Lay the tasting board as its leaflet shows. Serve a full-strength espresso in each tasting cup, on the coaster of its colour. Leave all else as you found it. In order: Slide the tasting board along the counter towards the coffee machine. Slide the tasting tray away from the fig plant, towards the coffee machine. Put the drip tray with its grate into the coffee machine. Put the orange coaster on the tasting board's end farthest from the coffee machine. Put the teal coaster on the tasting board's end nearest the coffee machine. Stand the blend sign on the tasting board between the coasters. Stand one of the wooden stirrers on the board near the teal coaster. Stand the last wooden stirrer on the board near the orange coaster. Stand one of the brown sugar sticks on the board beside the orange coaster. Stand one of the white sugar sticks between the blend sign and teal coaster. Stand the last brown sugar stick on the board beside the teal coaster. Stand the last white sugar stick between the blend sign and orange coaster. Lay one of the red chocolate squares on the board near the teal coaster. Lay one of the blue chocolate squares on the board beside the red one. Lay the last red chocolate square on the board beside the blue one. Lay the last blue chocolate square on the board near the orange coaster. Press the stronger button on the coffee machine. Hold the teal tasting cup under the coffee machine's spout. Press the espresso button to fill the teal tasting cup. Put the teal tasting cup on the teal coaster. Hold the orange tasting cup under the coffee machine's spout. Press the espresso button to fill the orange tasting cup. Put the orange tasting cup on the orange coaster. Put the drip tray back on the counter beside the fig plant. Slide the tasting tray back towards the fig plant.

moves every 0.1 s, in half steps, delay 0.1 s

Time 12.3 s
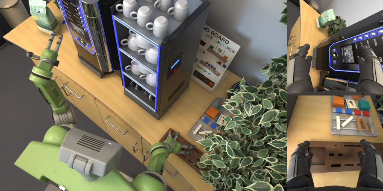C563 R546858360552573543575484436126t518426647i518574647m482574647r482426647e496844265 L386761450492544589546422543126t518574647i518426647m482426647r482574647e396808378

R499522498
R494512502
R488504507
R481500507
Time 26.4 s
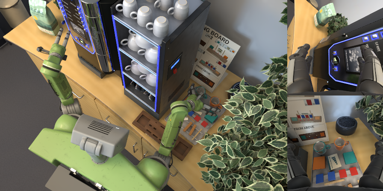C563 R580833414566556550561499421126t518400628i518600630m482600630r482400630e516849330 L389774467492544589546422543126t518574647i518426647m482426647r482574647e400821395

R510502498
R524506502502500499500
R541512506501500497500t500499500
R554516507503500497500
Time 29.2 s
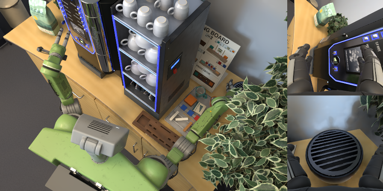C563 R645859435573546550557499418126t518399627i518610621m482603628r482398628e547840347 L389775467492544589546422543126t518574647i518426647m482426647r482574647e400822395

R515520505i500498500
R511508502500502500500i500493506
Ri500493507
Ri500496503
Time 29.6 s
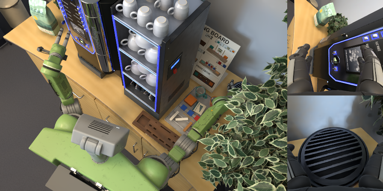C563 R647863436573547549556499417126t518399627i518601630m482603628r482397628e548839349 L389774467492544589546422543126t518574647i518426647m482426647r482574647e400822395

hold
Rt500501501i500501498m500498501
Rt500507505i500496501m500492505
Rt500512509i500491504m500487508
Rt500510508m500487508
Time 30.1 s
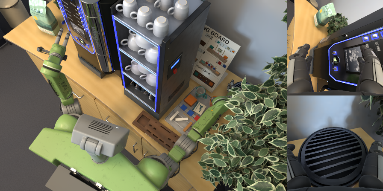C563 R647863436573547549556499417126t518403631i518596635m482597632r482397628e548839349 L389774467492544589546422543126t518574647i518426647m482426647r482574647e400822395

Rt500511509i500494503m500488508
Rt500511508i500492505m500489507
Rt500512507i500487508m500495503
Rt500499499i500487508m500502499
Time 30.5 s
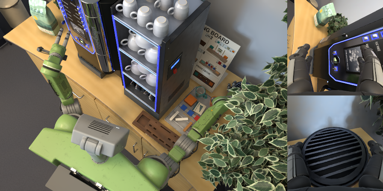C563 R647863436573547549556499417126t519414640i518585640m482586639r482397628e548839349 L389774467491544589546422543126t518574647i518426647m482426647r482574647e400822395

Ri500488505
Rt500509504i500491504m500487506r500509507
Rt500523509i500476507m500470511r500522515
Rt500534511i500459508m500456511r500535519
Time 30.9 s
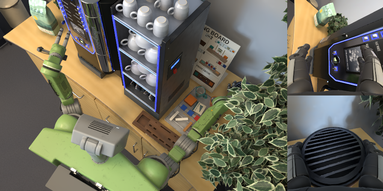C563 R647863436574547549556499417126t519414640i518578644m482583641r482403633e548839349 L389774467491544589546422543126t518574647i518426647m482426647r482574647e400822395

Rt500535510i500456507m500456510
Rm500454510r500526513
Rt499534509r500523511
Rt499533510r500522511
hold
Rt499534509r500519510
R499492498
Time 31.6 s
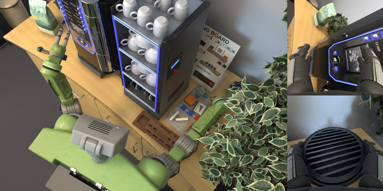C563 R647862436574547549556499417126t519416641i518577644m482583641r482408636e548839349 L389774467492544589546422543126t518574647i518426647m482426647r482574647e400822395

R496482495i500456507m500454510r500518510
R492470495502502499500
R486456492t499536509m500454509r500517509
R478440491
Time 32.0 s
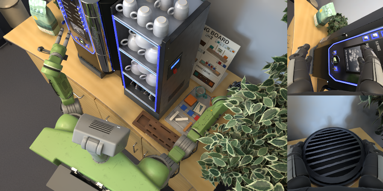C563 R645860436574547548555499417126t519415640i518576644m482582641r482408635e547840348 L390774467491544589546422543126t518574647i518426647m482426647r482574647e400822395

R470428488t500536510r500516509
R465442486
R472438487t500538510i500458506r500515508
R478432487
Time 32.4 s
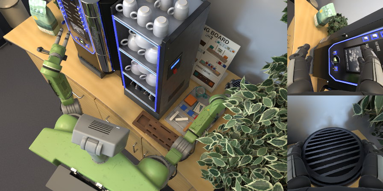C563 R638851434573548549556501417126t519414640i518575645m482581642r482406634e543841346 L389775467491544589546422543126t518574647i518426647m482426647r482574647e399822395

R482432485498498494500t500533510i500456505r500535515
R486460486
R495476493
hold
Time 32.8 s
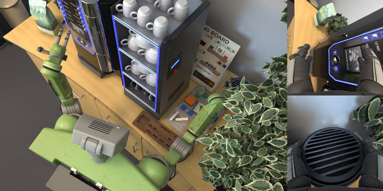C563 R635845432573548550556500417126t519414639i518574645m482580642r482407634e542841346 L389774467491544589546422543126t518574647i518426647m482426647r482574647e400822395

hold
R489476489r500532515
R478474482498496494500
R468470478498492494500
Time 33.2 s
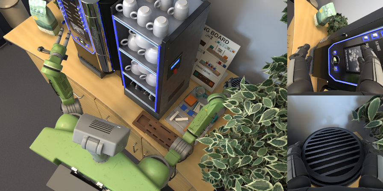C563 R633844431572548551558500419126t519414639i518574645m482580642r482407635e541842344 L389774467491544589546422543126t518574647i518426647m482426647r482574647e400822395

R458472473499490496500
R448470468499490496500
R437476464499488496500
R425484464497490497500
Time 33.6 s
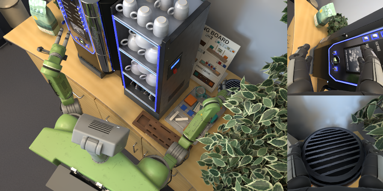C563 R620841425568546557564500423126t519414639i518575645m482581642r482408635e535847338 L389774467492544589546422543126t518574647i518426647m482426647r482574647e400822395

R417486467497492499500
R410492472
R407494475
R405496476
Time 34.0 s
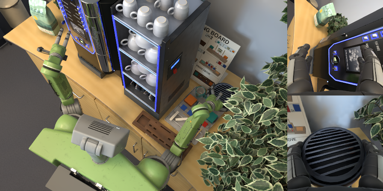C563 R604840420567547558566499425126t519414639i518575645m482581642r482408635e525852330 L389774467491544589546422543126t518574647i518426647m482426647r482574647e400822395

R407496475
R414498475t499533510i500455506m500455509r500531514
R423498478
R435496482
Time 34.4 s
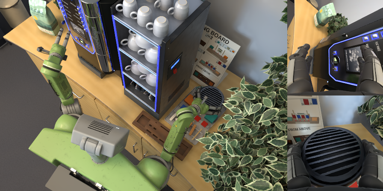C563 R583840414567547558566499425126t519414639i518575645m482581642r482408635e515856323 L389774467491544589546422543126t518574647i518426647m482426647r482574647e400822395

R448496486
R461496487
R471498490i500454506r500530514
hold
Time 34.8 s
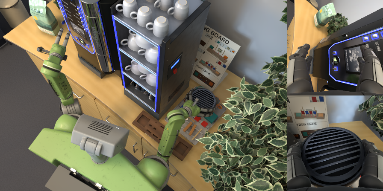C563 R576840413567547558566499425126t519414639i518575645m482581642r482408635e511857319 L389774467491544589546422543126t518574647i518426647m482426647r482574647e400822395

hold
R499496498
hold
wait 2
Rr500529514 B496500500
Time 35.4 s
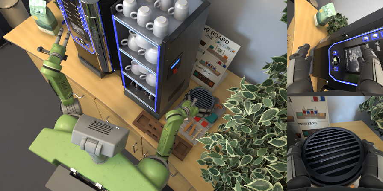C563 R575840413567547558566499425126t519414639i518575645m482581642r482408635e511857319 L389774467491544589546422543126t518574647i518426647m482426647r482574647e400822395

B484500500
B468500500
B457499500
B456499500
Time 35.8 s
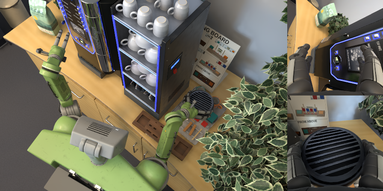C563 R572841406566548558566498425126t519414639i518575645m482581642r482408635e506857308 L386775461491545589546423543126t518574647i518426647m482426647r482574647e394822385

R496494491502500499500 B465499501
Ri500453505r500528513 B481500500
R510510515
hold
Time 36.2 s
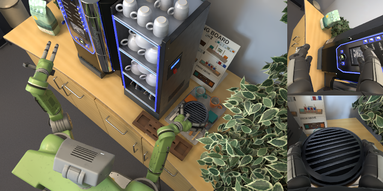C563 R565839392567546558566499425126t519414639i518575645m482581642r482408635e501857300 L378774446492544590546422542126t518574647i518426647m482426647r482574647e390822377

hold
hold
hold
hold
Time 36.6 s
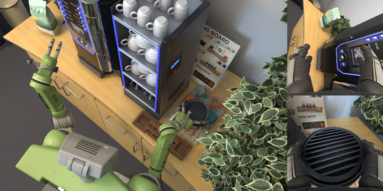C563 R566840394567547558566499425126t519414639i518575645m482581642r482408635e501857300 L379774448491544589546422543126t518574647i518426647m482426647r482574647e390822377

hold
Rr500526513
hold
hold
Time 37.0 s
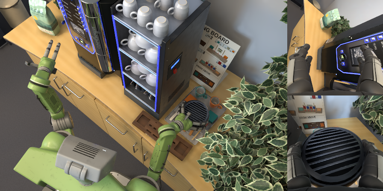C563 R566840394567547558566499425126t519414639i518575645m482581642r482407635e502857300 L380775449491544589546422543126t518574647i518426647m482426647r482574647e390822377

R491496488
R482498481500502500500
R470502477500504500500
R462506472500504500500
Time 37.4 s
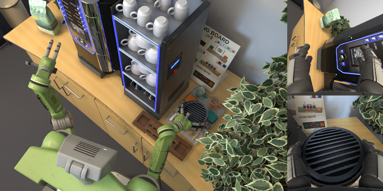C563 R563840392567547557565499424126t519414639i518575645m482581642r482407635e500858297 L379774448491544589546422543126t518574647i518426647m482426647r482574647e390822377

R450508463500504500500
R438510455500506500500
R425512449500506500500
R416514446500506500500
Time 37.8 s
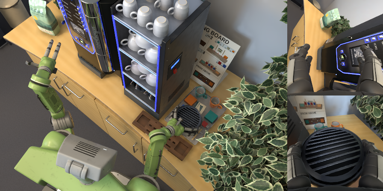C563 R551842384569547555563499422126t519414639i518575645m482581642r482407635e495859287 L379774448491544589546422543126t518574647i518426647m482426647r482574647e390822377

R410514448500502500500
R406514454500496500500i500452505m500454508r500525512
R402516466501492502500
R397516477499486503500
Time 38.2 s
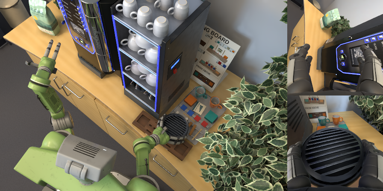C563 R531845374569546556563499422126t519414639i518575645m482581642r482407635e496859274 L379774448491544589546422543126t518574647i518426647m482426647r482574647e390822377

R397514494498482501500
R400514512500478500500
R402514530500474500500
R405512542498472501500
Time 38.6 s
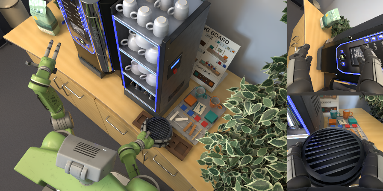C563 R509849374561546565573499432126t519414639i518575645m482581642r482407635e499859274 L379774448491544589546422543126t518574647i518426647m482426647r482574647e390822377

R408508552499472503500
R413508558501470502500
R416508560501470502500
R416508560500470500500
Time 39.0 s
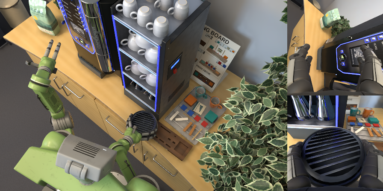C563 R490852387546547575585499448126t519414639i518575645m482581642r482407635e494860283 L379774448491544589546422543126t518574647i518426647m482426647r482574647e390822377

R414508560500470500500t500534510i500451505r500524512
R416506561501470502500
R419506563501472502500
R421508562501476502500
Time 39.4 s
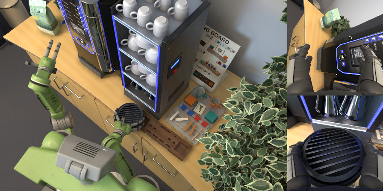C563 R469854402529548583595498468126t519414639i518575645m482581642r482407635e488860293 L379774448491544589546422543126t518574647i518426647m482426647r482574647e390822377

R426508564501482502500
R433508566501486502500
R440508567
R446508567503498501500
